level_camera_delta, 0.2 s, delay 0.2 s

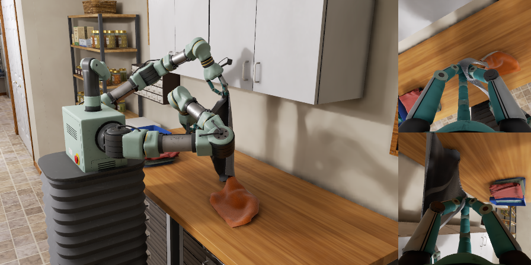R -13 445 1611, 26 71 65, -85 -16 51, 0, tips 0 -10 148, 4 4 149, -6 5 148. L 118 304 1734, 48 87 13, 53 -18 -83, 0, tips 0 9 148, 7 -4 148, -3 -6 147. Base. Camera 765, 0 28 96, 100 -1 0

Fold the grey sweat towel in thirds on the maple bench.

R469447496479514513532t500525484i470481473m528482476 L510511507500497500531t500474484i469518475m526520477 B500500500
